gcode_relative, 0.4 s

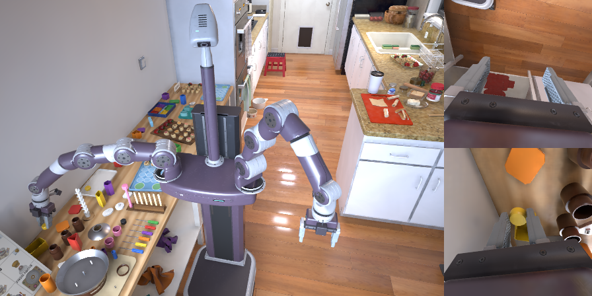R 298 -749 93, 18 -15 -97, 0 99 -15, 31. L 298 456 293, 0 0 -100, 0 100 0, 94. Base. Camera 997 329 1154, -79 -22 -58, -23 97 -5

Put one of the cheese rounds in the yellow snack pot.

T1 G91 G1 X0.0 Y0.0 Z0.0 A0.0 B0.0 C0.0 S29.1
M100 (base) 66.8 -0.9 0.0
